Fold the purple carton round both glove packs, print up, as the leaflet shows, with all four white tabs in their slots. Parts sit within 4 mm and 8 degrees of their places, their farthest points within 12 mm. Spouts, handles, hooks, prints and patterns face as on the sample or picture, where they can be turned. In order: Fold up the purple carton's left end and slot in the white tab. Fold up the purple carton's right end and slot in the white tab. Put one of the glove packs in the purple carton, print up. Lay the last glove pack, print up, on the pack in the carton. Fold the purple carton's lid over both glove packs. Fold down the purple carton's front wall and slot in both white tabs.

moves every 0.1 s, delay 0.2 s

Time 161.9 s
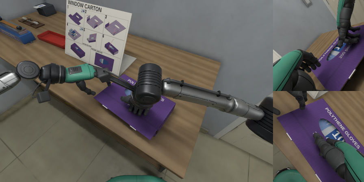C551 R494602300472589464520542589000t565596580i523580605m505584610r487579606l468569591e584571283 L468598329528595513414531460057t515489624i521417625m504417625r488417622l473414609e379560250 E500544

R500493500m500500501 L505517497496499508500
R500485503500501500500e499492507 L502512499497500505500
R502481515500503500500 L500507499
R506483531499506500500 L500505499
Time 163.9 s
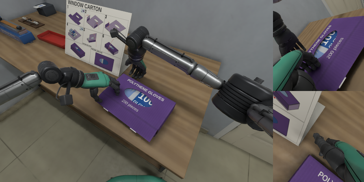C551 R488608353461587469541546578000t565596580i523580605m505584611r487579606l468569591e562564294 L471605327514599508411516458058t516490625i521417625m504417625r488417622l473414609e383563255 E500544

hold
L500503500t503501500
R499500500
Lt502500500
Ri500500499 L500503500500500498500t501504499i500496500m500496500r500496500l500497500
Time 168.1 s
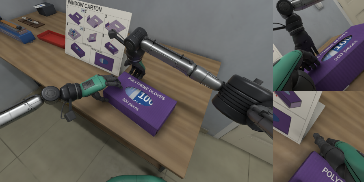C551 R489607353461587470543546578000t565596580i523580604m504583611r487577606l468568591e563564294 L475608333548583529430556456068t515497624i521412625m504415626r488412622l473411609e382569246 E500544

Lt496479499
hold
L502497505t496479499
L503495505
L503494505t496478499
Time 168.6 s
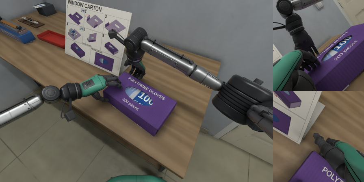C551 R489608353461587470543546578000t565596580i523581605m504584611r487578606l468568591e563564294 L475608333548583529430556456069t515496624i521412625m504412626r488412622l473411609e382568246 E500544

L503494505
L502494506t496477499
hold
L502495505t496476499
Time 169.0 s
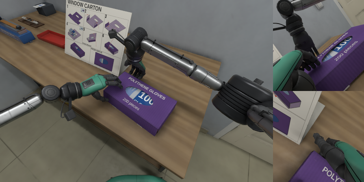C551 R489608353461587470543545578000t565596580i523581605m504584611r487578606l468568591e563564293 L475607333548583529430556456070t515497624i521412625m504412626r488412622l473411609e382568246 E500544

Lt495475499
Ri500489499 Lt495474498
hold
L501497504t495473498
L501496503
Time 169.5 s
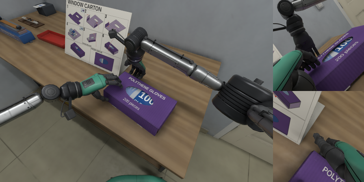C551 R489607354461587470543545578000t565596580i523581605m504584611r487578606l468568591e563564293 L475607333548583529430556456070t516497624i521412625m504412626r488412622l473411609e382568246 E500544

Ri499489499 L500496501502500500500
L499496500t495473497
L498496500
Lt495476497
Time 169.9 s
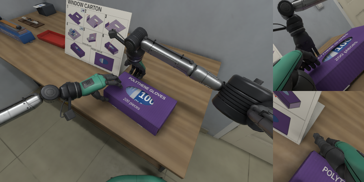C551 R489608353461587470543545578000t565596580i523581605m504584611r487578606l468568591e563564293 L475607333548583529429556456067t516494625i521412625m504412626r488412622l473411609e381567245 E500544

Lt495478497
L501497504t495480497
hold
Lt494481498
Ri500490498 Lt494482498i500499500r500499500
L501496504t494486499i500497500m500497500r500497500l500496499
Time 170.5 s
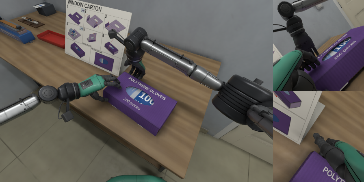C551 R489608353461587470543546578000t565596580i523580605m504584611r487578606l468568591e563564293 L474607332548583529429556456063t516491624i521412625m504412626r488412622l473411609e381567245 E500544

L501496504501500500500t494487499
L501495503t494488499i500498500
L501495503501500501500t493488499r500499500
L500495502t493489499
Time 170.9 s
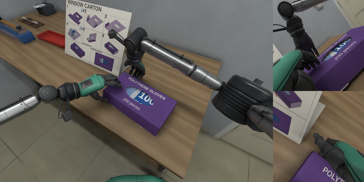C551 R488608353461587470542546578000t565596580i523579605m504584611r487578606l468568591e563564293 L474606332547584528429555456068t515493625i521409625m504409626r487409622l473407608e381566245 E500544

hold
Ri499492499 Lt494490500
Ri499493499
Ri499494499 Lt495490500
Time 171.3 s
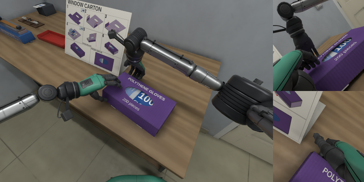C551 R488608353461587470542546578000t565596580i523578605m504584611r487578606l468568591e563564293 L474606331546584528429554456070t514494624i521409625m504409626r487409622l473407608e380565245 E500544

Lt495490500
Ri500495499
Lt495490500
Ri500496499 L499498502t495490499
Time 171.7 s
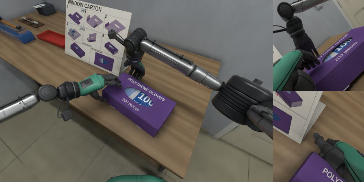C551 R488608353461587470542546578000t565596580i522578605m504584611r487578606l468568591e563564293 L474606331546584528429554456072t514496625i521409625m504409626r487409622l473407608e380565245 E500544

L498499501t496490499
Ri500496499 L498499500t496491500
L498500500
Lt497493500
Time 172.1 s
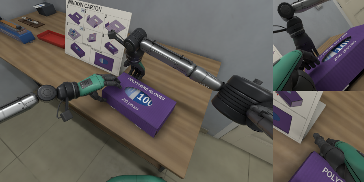C551 R488608353461587470542546578000t565596580i523579605m504584611r487578606l468568591e563564293 L474606331547584528429554456071t513495624i521409625m504409626r487409622l473407608e380565245 E500544

L499499501
Ri500496500 Lt498494500
Lt498495500
Ri501497500
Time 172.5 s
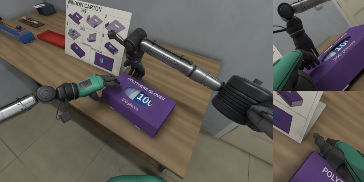C551 R488608353461587470542546578000t565596580i523579605m504584611r487578606l468568591e563564293 L473606330547584528429554456071t513495624i521409625m504409626r487409622l473407608e380565244 E500544

Lt499495500
Lt499495500
L500499503t499496500
L501500504500499500500
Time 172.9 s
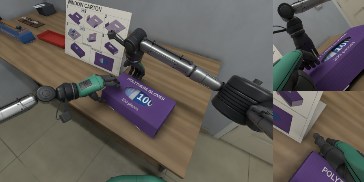C551 R488608353461587469542546578000t565596580i524580605m504584611r487578606l468568591e563564293 L473606331546584528429554456072t514496624i521409625m504409626r487409622l473407608e380565244 E500544

Ri499497499 L502500505500499501500t499495500
L503500506500500502500t499495500
L504501506500500502500
L504501506499500502500
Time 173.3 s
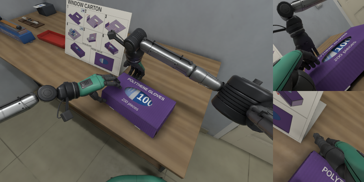C551 R488608353461587469542546578000t565596580i523581605m504584611r487578606l468568591e563564294 L474606332544585527427552455075t515499624i521409625m504409626r487409622l473407608e380564246 E500544

L503501505t498492501
Ri500495499 L503500505
Lt497491501
Lt497490501
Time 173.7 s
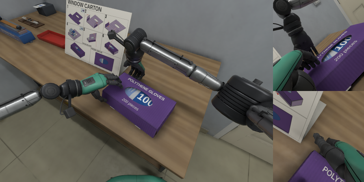C551 R488608353461587470542546578000t565596580i523582605m504584611r487578606l468568591e563564293 L475606333543587526426550454076t516501624i521409625m504409626r487409622l473407608e381564248 E500544

Ri500494499 Lt497489501
Lt497488501
hold
Ri501493499 Lt497488501
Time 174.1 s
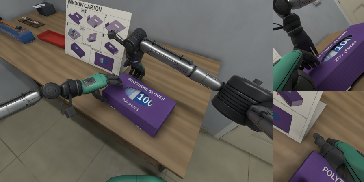C551 R488608353461587470542546578000t565596580i523582605m504584611r487578606l468568591e563564293 L475606333542587526426550454076t516500624i521409625m504409626r487409622l473407608e381564249 E500544

L502499503t497487501
L503498505501500500500
L504497506t496487500
Ri499493499 L505497507501500500500
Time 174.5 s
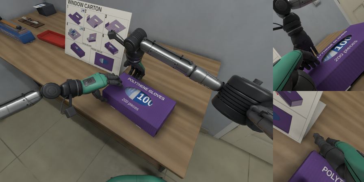C551 R488608353461587470542546578000t565596580i524581605m504584611r487578606l468568591e563564293 L475606333542587525426549454076t516500624i521409625m504409626r487409622l473407608e381564249 E500544

L505497507t496485500
L504497506
Lt496482501e501499504
Ri500492499 L502498504t496481501
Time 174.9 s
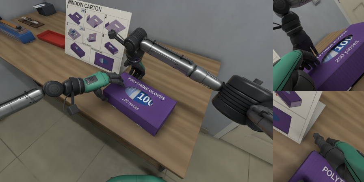C551 R488608353461587470543546578000t565596580i523582605m504584611r487578606l468568591e563564293 L477606334541588525426548454078t516503624i521409625m504409626r487409622l473407608e382565251 E500544

Lt495480501
Lt495480500
Ri500491499 Lt495480500
Lt495480500
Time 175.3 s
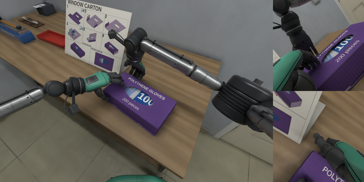C551 R488608353461587470543546578000t565596580i523582605m504584611r487578606l468568591e563564293 L477606335541588525426548454076t516501624i521409625m504409626r487409622l473407608e382564251 E500544

hold
L501497503
Lt496481500
hold
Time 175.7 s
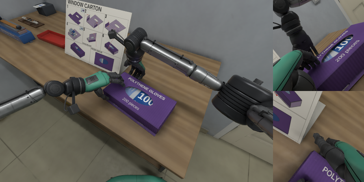C551 R488608353461587470543546578000t565596580i523581605m504584611r487578606l468568591e563564293 L477606334541588525426548454074t515498624i521409625m504409626r487409622l473407608e382564251 E500544

hold
hold
Ri500491498
L501498503501500500500
L500499502
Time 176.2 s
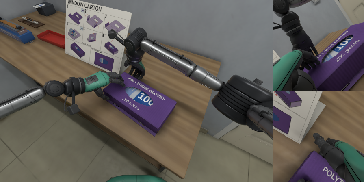C551 R488608353461587470543546578000t565596580i523581605m504584611r487578606l468568591e563564293 L477606334541588525426548454073t515497625i521409625m504409626r487409622l473407608e382564251 E500544

L500499501500500501500
Ri499492499 L500499501
L500499501500500501500t496485499
L500500501
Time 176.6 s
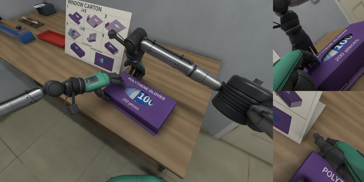C551 R488608353461587470542546578000t565596580i523580604m504584611r487578606l468568591e563564293 L476607334540589524425547453072t515496625i521409625m504409625r487409622l473407608e382564251 E500544

Ri500492499 Lt496487499m501501500
hold
Ri500492499 Lt496488500m501502500
Lt496489500
Ri500493499
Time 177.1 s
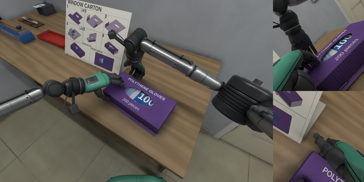C551 R488608353461587470542546578000t565596580i523580605m504584611r487578606l468568591e563564293 L476607334539589524425546453072t515495625i521409625m504408625r487409622l473407608e382564251 E500544

Lt496489500m500502500
L500499502t496490500
L500499501m500503500
L499499500500500501500t496490500
L499500500
Ri499494499 L499500500t496491499
hold
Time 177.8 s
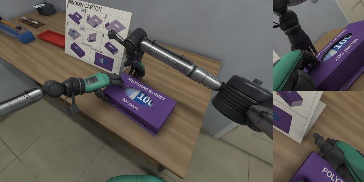C551 R488608353461587469542546578000t565596580i523579605m504584611r487578606l468568591e563564293 L476607333538589524425545452073t515496625i521409625m504408625r487409622l473407608e382563251 E500544

Lt496491500
Ri500495498
Lm501504500
Lt496491500
Lm501505501
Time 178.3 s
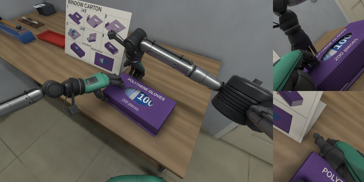C551 R488608352461587469542546578000t565596580i523579605m504584611r487578606l468568591e563564293 L476607333539589524425545452073t515497624i521409625m504408625r487409622l473407608e381563251 E500544

Ri501496499 L500501501500501502500t497491500
L500502502499501503500t497492500
L501504503498500503500
L502505504498500504500m501505500
L503504504
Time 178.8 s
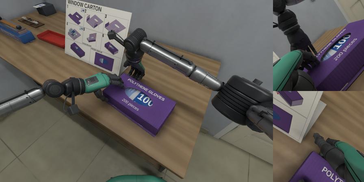C551 R488608352461587469542546578000t565596580i523580605m504584611r487578606l468568591e563564293 L476608333537590523423543452073t515497624i521409625m504408626r487409622l473407608e382563252 E500544

L503505504
L503506505m500504501
L503507505m500503501
Ri499493498 L502510505498500502500t496488501
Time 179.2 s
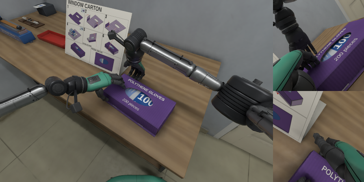C551 R488608353461587470542546578000t565596580i524582605m504584611r487578606l468568591e563564294 L477608335535591522423541452075t516500624i521409625m505411624r487409622l473407608e383564254 E500544

Ri499492498 L502513504498500503500t496487501m499501502
L501515504t496486501m499500502
Ri500491498m501500500 L501516503498501503500t495484501
Lm498499503
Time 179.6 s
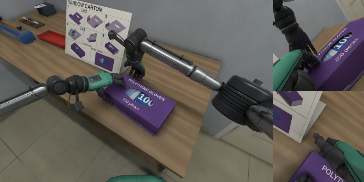C551 R488608353461587470542546578000t565596580i523583605m504584611r487579606l468568591e563564294 L477608335534591522422540452076t516501624i521409625m505411624r487409622l473407608e383565255 E500544

Ri500490497 Lt495484501
L501514503t495483500m498499504
Ri499489497r500498499 L500513502
L498511501498500501500m499499504
L497508499498500500500t496484500
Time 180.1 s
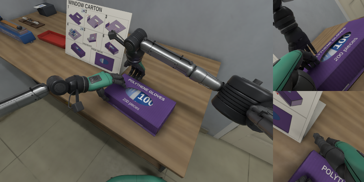C551 R488608353461587470542546578000t565596580i523582605m505584611r487579606l468568591e563564294 L477608335533592522422540452075t516499624i521408625m504409624r487409622l473407608e383564255 E500544

Ri500490498 L497504498500501498500t497489501m500501501r500501500l500501501
Rr500501501 L497500498502501496500t500492501i500505501m501503500r500503500l500503501
L497498499503500495500i500506501m501504499
L498498500503500496500t500494500
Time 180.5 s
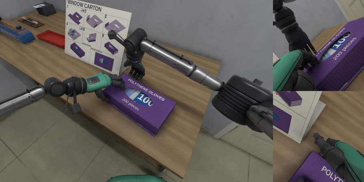C551 R488608353461587469542546578000t565596580i523578604m505584611r487578605l468568591e563564293 L476608333537590523423543453075t515495625i521408625m503404627r487410622l473409609e381563251 E500544

hold
Ri500496500
Ri500497500
Ri500498500
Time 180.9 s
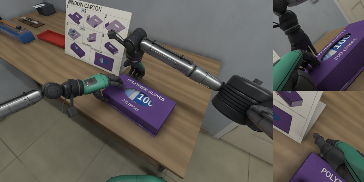C551 R488608353461587470542546578000t565596580i523576603m505584611r487578606l468568591e563564293 L475608333539589524425546453072t516496625i521411626m504406626r488411622l473413610e381563250 E500544

hold
Ri500498500 L501500503500500501500
Ri501498500 L502501504499500503500t499495501i500500499
Ri501498500 L504501505498500504500t499496501
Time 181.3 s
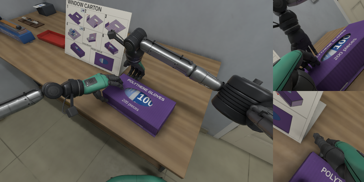C551 R488608353461587469542546578000t565596580i523578604m505584611r487578606l468568591e563564293 L475608333539589524425546453072t516496625i521412626m504406626r488411622l473413610e381563250 E500544

L506502507497500504500t499496500i500499500m500499500
Ri500497500 L506502507498500503500
L505501507499500502500t498490500i500501500m500500499
L505502507m500501500
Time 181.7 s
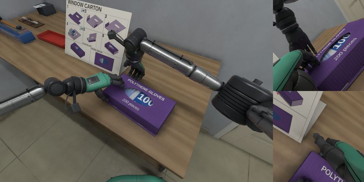C551 R488608353461587470542546578000t565596580i524581605m505584611r487578606l468568591e563564294 L477608335534592521422539452078t518501624i521411625m504405626r488411622l473412610e383564254 E500544

Ri500495499 L505502508500500501500
L504502507i500501501
L503502506500500501500
Ri499493499r500498499
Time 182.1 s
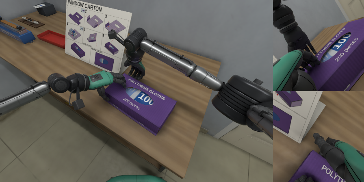C551 R488608353461587470542546578000t565596580i524583605m505584611r487580606l468568591e563564294 L478608336533592520421538451079t519503624i521411625m504406626r488411622l473412610e385565256 E500544

Rm499499500
Ri499492498r500497499
L502502504
Ri500491498
Rm500499499r501497500
L501502503501500500500
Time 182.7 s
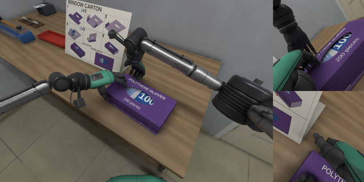C551 R489608353461587470542546578000t565596580i523582605m504584611r486579605l468568591e563564294 L478608336532593520421538451080t519504624i521411626m504406626r488411622l473412609e385565256 E500544

Ri500491498r500496500 L501502503502500499500
Ri500490498r500496500 L500501503502499498500
L500500503502499498500
Rm501500501 L501500503502500498500
hold
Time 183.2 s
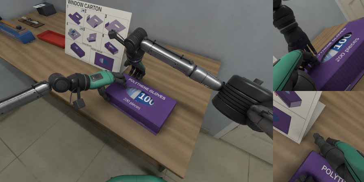C551 R489608353462587470542546578000t565596580i523581605m504584610r487579606l468568591e563564294 L478608336534592521422540451080t519503624i522411626m504406626r488411622l473412609e384565255 E500544

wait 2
Ri500491498
hold
L502500504
L502500505
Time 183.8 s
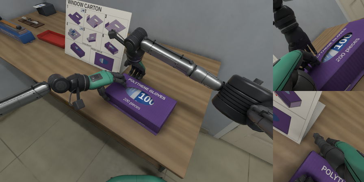C551 R489608353462587470542546578000t565596580i523581605m505584611r487578606l468568591e563564294 L478608336534591521422540452079t519503624i521411626m504406626r488411622l473411609e384565255 E500544

Ri499490498r500498500
hold
L502499504
hold
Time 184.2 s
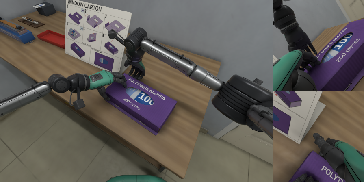C551 R489608353462587470542546578000t565596580i523581605m505584611r487578606l468568591e563564293 L478608336535591521422541452080t520504624i521412626m504406626r488411622l473411609e384565255 E500544

hold
Ri500491498
hold
L501500503
Rr501499500 L500501502
L499504500
L498506499500500500500
L499509499500500501500
L499511500499500502500
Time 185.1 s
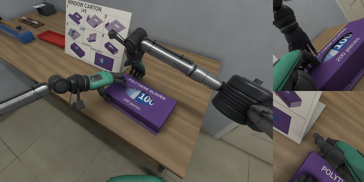C551 R488608353461587470542546578000t565596580i523581605m505584611r487578606l468568591e563564293 L478608336535591521422541452079t519501624i521409626m504405626r488411622l473411609e384565255 E500544

L500512501499500503500
Ri500490498r500499500 L500513501
Rr499499500
hold
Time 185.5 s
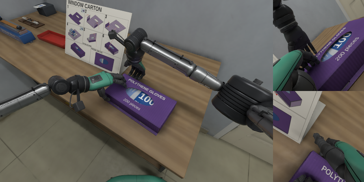C551 R489608353461587470542546578000t565596580i523581605m505584611r487578606l468568591e563564294 L478609336534591522422541452079t519500624i521408625m503404625r488411622l473411609e384565255 E500544

L499512501
L498510499
L496507496498501502500
Ri500490497 L494504494499501501500
L492500492501501498500
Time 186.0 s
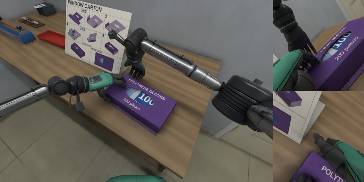C551 R488608353461587470542546578000t565596580i523580605m505584611r486578606l468568591e563564294 L477609335534591522422541452079t518498624i521406625m503402625r487411622l473411609e383565254 E500544

Rr500501500 L492496492503500495500
Ri500496499 L493494495504500494500
Ri500499500 L495494498503500496500t498493500i500504500m500502500r500501500l499500500
Ri499501501 L497496500502500498500i500503500r500502500
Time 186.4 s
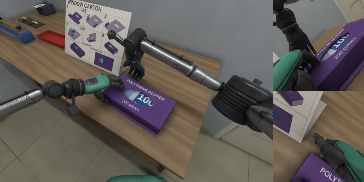C551 R488608352461587469542546578000t565596580i523573603m505584611r486578606l468568591e563564293 L475608332540588524425547453070t517494625i521411626m504406626r487411622l473411609e381563249 E500544

Ri499502501 Lt498505500i500497500m500502500r500497500l499495498
Ri500503501 Lt498507500
Ri500503501 Lt498507499
Ri500504501 Lt499502500
